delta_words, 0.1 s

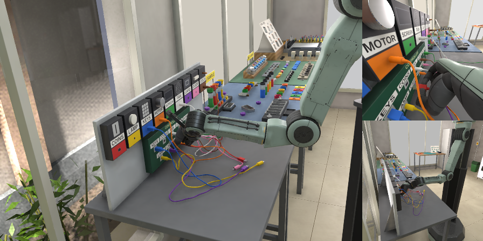R -71 596 1257, -57 77 29, 46 0 89, 2, tips 23 41 129, 24 70 132, 8 54 76, -14 52 67. Base. Camera 1550, -3 36 93, 100 8 0

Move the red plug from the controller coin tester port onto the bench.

R right 2 near 1 tipaway 0 close 2t504527483i506473481m500500500r500500500 B500500500
